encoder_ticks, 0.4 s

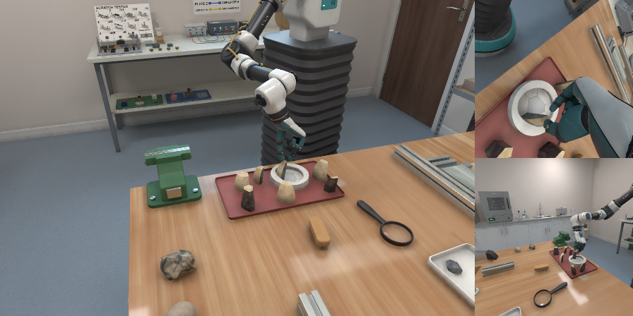R joints 2 46 91 66 -76 -88, 399 -454 91, 22 -29 -93, 17 95 -26, 6, tips 15 31 124, 15 63 126, 7 42 68, -10 41 61, -21 39 55. Torso joints 430. Base. Camera 1084 -1055 660, -72 44 -54, 52 85 -2
2070,2573,3087,2802,1182,1051,6,15,31,124,15,63,126,7,42,68,-10,41,61,-21,39,55,430,0,0,2048

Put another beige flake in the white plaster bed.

2078,2510,3137,2650,1230,1284,8,15,30,124,15,62,125,7,42,71,-10,40,65,-22,40,58,430,0,0,2048
